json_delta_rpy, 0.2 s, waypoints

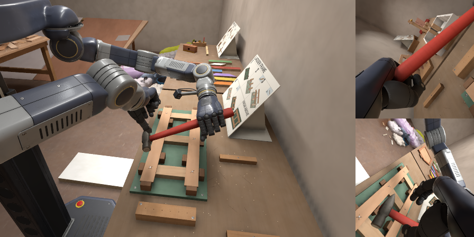R 418 -22 244, 30 23 -93, -23 96 16, 46, tips 15 16 124, 24 77 125, 6 77 125, -10 40 66, -22 39 60. L 604 -4 177, 32 -45 -83, 17 89 -42, 0, tips 35 -65 102, 20 -42 64, 6 -40 64, -10 -37 60, -22 -34 57. Base. Camera 542 -497 573, -7 83 -55, 99 10 3

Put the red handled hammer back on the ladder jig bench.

{"right": {"position": {"x": 7.0, "y": 7.2, "z": -23.2}, "rotation": {"roll": 0.1, "pitch": -0.1, "yaw": 0.0}, "thumb": {"thumb_x": 0.2, "thumb_y": 0.8, "thumb_z": 0.1}, "index": {"index_x": 0.0, "index_y": 0.6, "index_z": -0.2}, "middle": {"middle_x": 0.0, "middle_y": -0.4, "middle_z": 0.1}, "ring": {"ring_x": -0.1, "ring_y": 0.3, "ring_z": 0.1}, "little": {"little_x": 1.1, "little_y": -0.1, "little_z": -1.7}}, "left": {"position": {"x": -0.8, "y": 0.2, "z": 0.5}, "rotation": {"roll": 0.1, "pitch": 1.4, "yaw": 0.2}, "thumb": {"thumb_x": -0.1, "thumb_y": -0.8, "thumb_z": -1.0}, "index": {"index_x": 0.5, "index_y": -1.1, "index_z": -4.0}, "middle": {"middle_x": 0.2, "middle_y": -2.0, "middle_z": -2.9}, "ring": {"ring_x": -0.9, "ring_y": -7.0, "ring_z": -8.4}, "little": {"little_x": -0.6, "little_y": -6.8, "little_z": -9.1}}, "base": {"forward": -0.4, "left": -0.5, "turn_left": 0.0}}
